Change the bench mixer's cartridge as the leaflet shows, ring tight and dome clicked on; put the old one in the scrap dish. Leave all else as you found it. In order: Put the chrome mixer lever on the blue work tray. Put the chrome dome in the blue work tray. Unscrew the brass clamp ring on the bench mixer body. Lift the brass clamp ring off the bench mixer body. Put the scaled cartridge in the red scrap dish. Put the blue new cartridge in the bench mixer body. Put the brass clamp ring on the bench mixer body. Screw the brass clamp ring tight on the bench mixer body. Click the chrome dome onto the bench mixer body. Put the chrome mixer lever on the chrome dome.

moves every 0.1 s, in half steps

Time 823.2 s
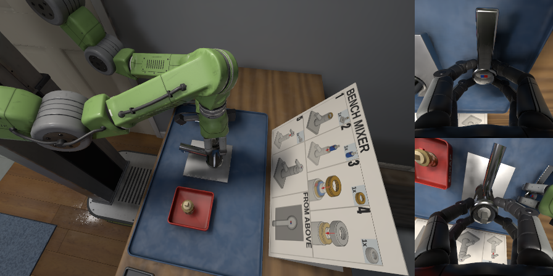C558 R499625321500600500489500599031t518477646i518524646m482525646r482475646e425579308 L498655360518598497519500598020t520518646i518481646m482480646r482521646e414598388

R497492500 Lt499485494
R497492500
R497490500
hold
hold
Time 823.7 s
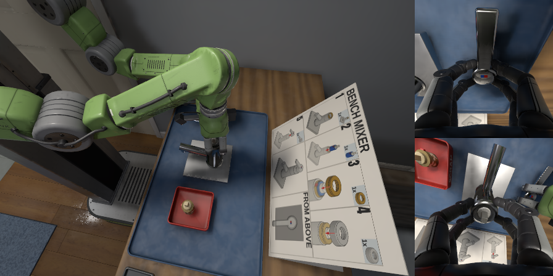C558 R499624321500600500489500599032t518477646i518524646m482525646r482475646e424580308 L498655360518598497519500598020t520518646i518481646m482480646r482521646e414599388

R497496500t500513495i500481493m500480493r500520493
R497498500t500505498i500493498m500493498r500507498
Rt500499500i500501500m500501500r500499500
Rt500499500i500501500m500501500r500499500 L499500499500502500500
Rt500499500i500502500m500502500r500499500
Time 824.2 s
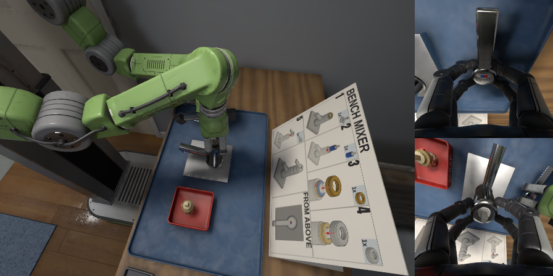C558 R499624321500600500489500599036t519474646i518526646m482527646r482473646e424580308 L498655360518598497520500598020t520518646i518482646m482480646r482521646e414598388

R497496500t500498500i500502500m500502500r500498500 L499496499
R497478500t500494500i500505500m500505500r500495500 L497478497
R496460496t499487500i500511500m500512500r500488500 L498454493500498500500
R489448482498504496500t500484500i500515500m500515500r500485500 L499426483
R478448464497510492500t500489500m500511500r500489500 L499410472
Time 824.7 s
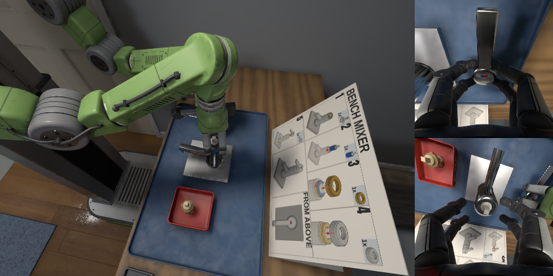C558 R498616319502600500491500600062t518460646i518538646m482540646r482461647e424578307 L498645358518598497519500598020t520518646i518482646m482480646r482521646e415598387

R466450440495516488500 L498398463500500503500
R454458416493520483500e440504471 L498398460e527482484
R450468404493522481500e427510467 L499400453502502504500e525484485
R448476399493524478500e428522470 L498408445
R448484399493524478500e431534473 L500418428
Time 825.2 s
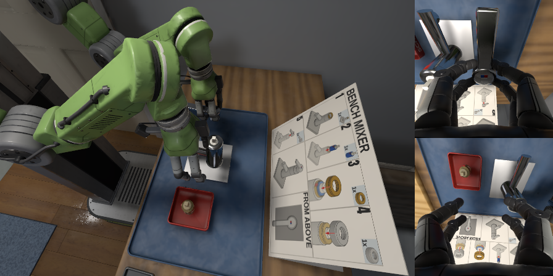C558 R487607296519598493510505599069t519458646i518543646m482543646r482457647e408581300 L498620346517599497520500598020t520518646i518482646m482480646r482521646e424592380

R448490399496524478500e431534475 L500434416502500504500
R448498399496524478500 L498454407502500504500t498485494i501524489m501524490r501474489e540466444
R446498398496522478500 L499468405500500503500i501524489m501524490r501474489e534468444
R447500401496522478500 L497484417500500503500i501524489m501525490r501474489
R448500405499522477500 L497490438i501524489m501525490r501474489
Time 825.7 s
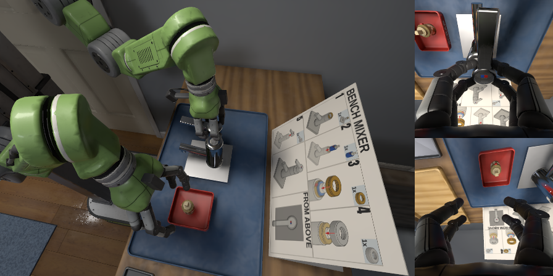C558 R475606270537592486530502595069t519458646i518543646m482543646r482457647e391590295 L498612323514599499520499598020t519518646i518482646m482480646r482521646e432582367

R456500423499518480500 L495496466i501524489m501524490r501474489
R469500442499514486500 Li501524490m501525490r501474489
R483498471498508493500 Li501524490m501525490r501474489
Li501524490m501525490r501474489
Li501524490m501525490r501474489
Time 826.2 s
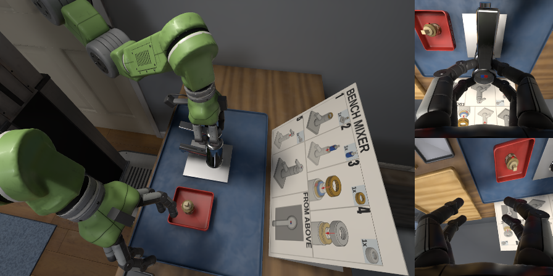C558 R470606260544588483538499593069t519458646i518543646m482543646r482457647e383594295 L498612321514599498520499598020t519518646i518482646m482480646r482521646e433581364

R499500501 Li502524490m502525490r501474489
Li502524490m502525490r502474489
Li502524489m502525490r502474489
Li502524489m502525490r502474489
Li502524489m502525490r502474489
L499498504i502524490m502525490r502474489
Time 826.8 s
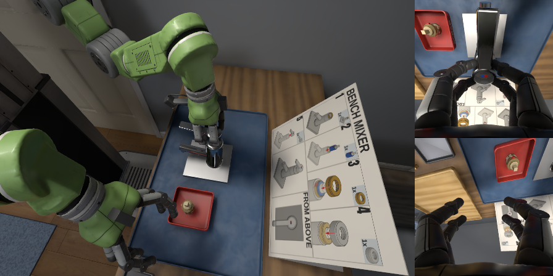C558 R470606260543588483538500593069t519458646i518543646m482543646r482457647e383594295 L498612320514599498520499598020t519518646i518482646m482480646r482521646e433581364

Li502524490m502525490r502474489
Li502524489m502525490r502474489
Li502524489m502525490r502474489
L497502503i502524489m502525490r502474489
L497510503499498501500i502524489m502525490r502474489
L497516503i502524489m502525490r502474489
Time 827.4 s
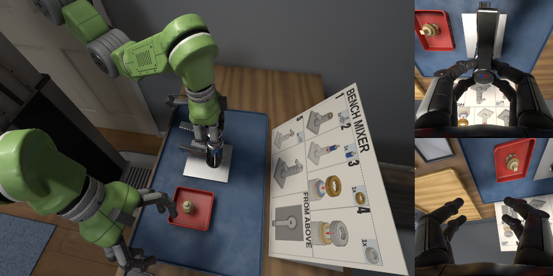C558 R470606260543588483538500593069t519458646i518543646m482543646r482457647e383594295 L498613321514599498519500598020t519518646i518482646m482480646r482521646e433582365

L497518503499498499500i502524489m502525490r502474489
L499518501i502524489m502525489r502474488
L497518503i502524489m502525489r502474488
L497514503i502524489m502525489r502474488
L497514503i502524489m502525490r502474489
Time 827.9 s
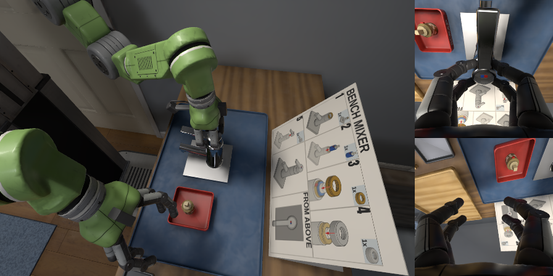C558 R470606260543588483538500593069t519458646i518543646m482543646r482457647e383594295 L498618321514599497518500598020t519518646i518482646m482480646r482521646e432584366

L499512501i502524489m502525490r502474489
L499508501i502524489m502525490r502474489
Li502524489m502525489r502474489
Li502524489m502525490r502474489
Li502524490m502525490r502474489
L497502503i502524490m502525490r502474489
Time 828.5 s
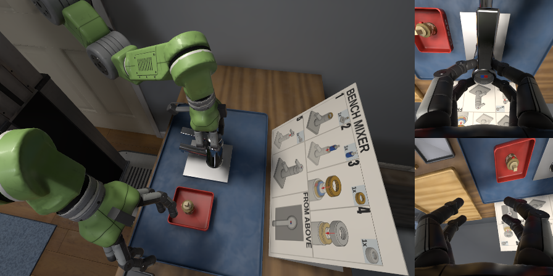C558 R470606260543588483538500593069t519458646i518543646m482543646r482457647e383594295 L498619321514599497518500598020t519518646i518482646m482480646r482521646e431584366

L497500503i502524490m502525490r502474489
Li502524489m502525490r502474489
Li502524489m502525490r502474489
Li502524489m502525489r502474488
Li502524489m502525489r502474488
Lt499492498i501513496m501513496r501486496
Lt500501500i500501500m500501500r500500501
Li500499500m500499500r500501500
Lt500501500i500499500m500499500r500501500
Lt500502500i500498500m500498500r500501500
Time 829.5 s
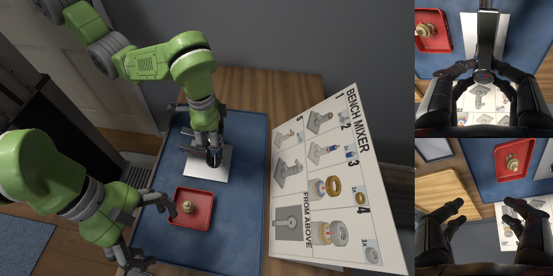C558 R470606260543588483538500593069t519458646i518543646m482543646r482457647e383594295 L498619321514599497518500598024t519520646i518480647m482477646r482523647e431584366

Lt500503500i500498500m500498500r500502500
L499490501t499510500i500490500m500491500r500509500
L499470501t499517500i500483500m500485500r500516500
L495452506500500497500t499519500i500481500m500482500r500518500
L485446514498500493500t500514500i500485500
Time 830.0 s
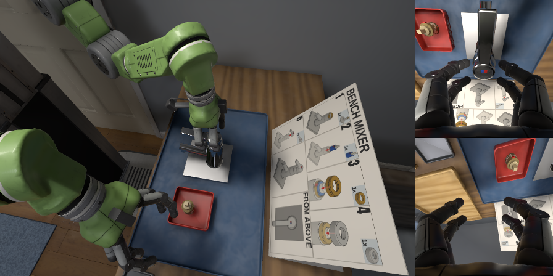C558 R470606260543588483538500593069t519458646i518543646m482543646r482457647e383594295 L498614321515599497518500598055t518536646i518465647m482464647r482537647e432583365

L472442528496500486500i500492500m500493500r500506500
L456440546494500476500
L445442558496500469500
L442444561494500468500
L451450555496500472500e437520543
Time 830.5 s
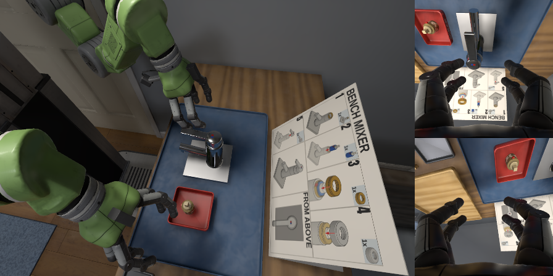C558 R469606260543588483538500593069t519458646i518543646m482543646r482457647e383594295 L488599332535593492519501598069t519543646i518457647m482457647r482543647e419589374

L460460545497500479500e449514535
L475474528499498486500e467508522
L488490513e486506509
Le497500500
L500500500500500500500
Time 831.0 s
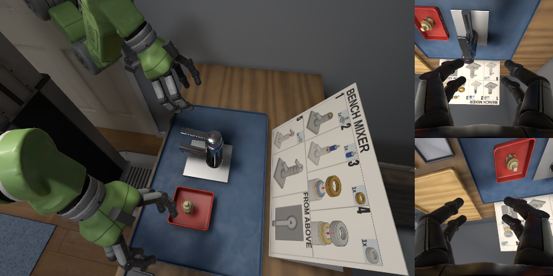C558 R470606260543588483538500593069t519458646i518543646m482543646r482457647e383593295 L483593338546589491518500598069t519543646i518457647m482457647r482543647e411591379

hold
L497498503
hold
hold
hold
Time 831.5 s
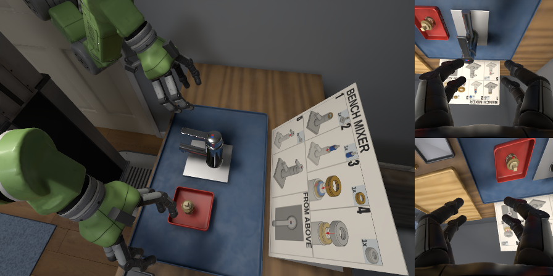C558 R470606260543588483538500593069t519458646i518543646m482543646r482457647e383593295 L483593338546588491518501598069t519543646i518457647m482457647r482543647e411591379

hold
hold
hold
hold
hold
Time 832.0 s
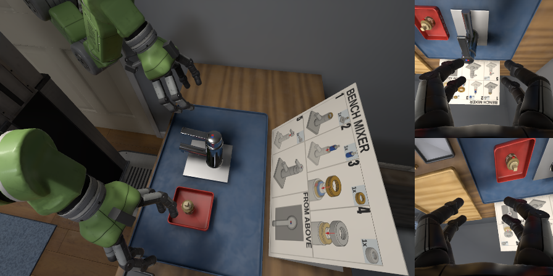C558 R470606260543588483538500593069t519458646i518543646m482543646r482457647e383593295 L483593338546588491518501598069t519543646i518457647m482457647r482543647e411591379

hold
hold
hold
hold
hold
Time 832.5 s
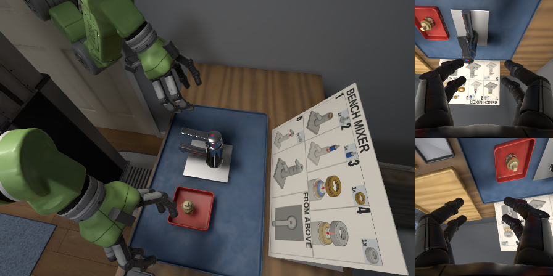C558 R470606260543588483538500593069t519458646i518543646m482543646r482457647e383593295 L483593338546588491518501598069t519543646i518457647m482457647r482543647e411591379

done
